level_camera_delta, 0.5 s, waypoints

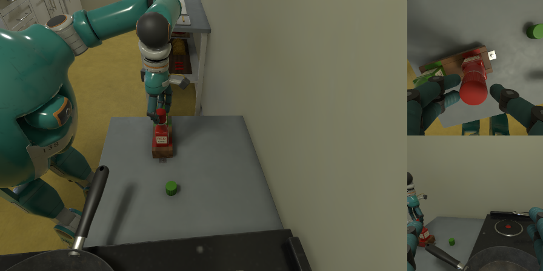R -305 243 25, 91 7 42, 42 6 -91, 126, tips 0 -75 146, 12 74 147, -12 74 147. L -89 426 495, 0 100 1, -24 1 -97, 36, tips 0 27 145, 12 -26 147, -12 -26 147. Base. Camera 594, 6 72 70, 100 -9 0

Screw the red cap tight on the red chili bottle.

R500501500 L501499500500396500475t500491500i500508500m500508500 B500500500
